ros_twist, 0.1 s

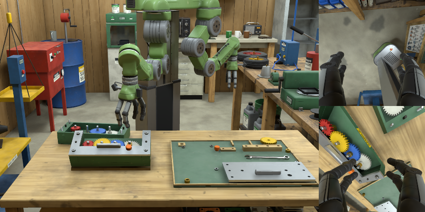R 313 -564 1024, -1 0 -100, -22 98 1, 72, tips 19 -44 147, 18 44 147, -18 45 147, -18 -44 147. L 70 467 944, 0 0 -100, 66 -76 0, 126, tips 18 74 147, 18 -74 147, -18 -74 147, -18 74 147. Base. Camera 1312 -1377 1498, -68 66 -31, 70 72 0

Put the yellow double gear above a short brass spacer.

right_twist: {linear: {x: 0.189, y: 0.149, z: 0.002}, angular: {x: 0.02, y: 0.01, z: -0.20}}
right_gripper: {position: 0.073}
right_thumb: {thumb_x: 0.000, thumb_y: 0.000, thumb_z: 0.000}
right_index: {index_x: 0.000, index_y: 0.000, index_z: 0.000}
right_middle: {middle_x: 0.000, middle_y: 0.000, middle_z: 0.000}
right_ring: {ring_x: 0.000, ring_y: 0.000, ring_z: 0.000}
left_twist: {linear: {x: 0.000, y: 0.000, z: 0.000}, angular: {x: 0.00, y: 0.00, z: 0.00}}
left_gripper: {position: 0.126}
left_thumb: {thumb_x: 0.000, thumb_y: 0.000, thumb_z: 0.000}
left_index: {index_x: 0.000, index_y: 0.000, index_z: 0.000}
left_middle: {middle_x: 0.000, middle_y: 0.000, middle_z: 0.000}
left_ring: {ring_x: 0.000, ring_y: 0.000, ring_z: 0.000}
cmd_vel: {linear: {x: 0.000, y: 0.000}, angular: {z: 0.00}}
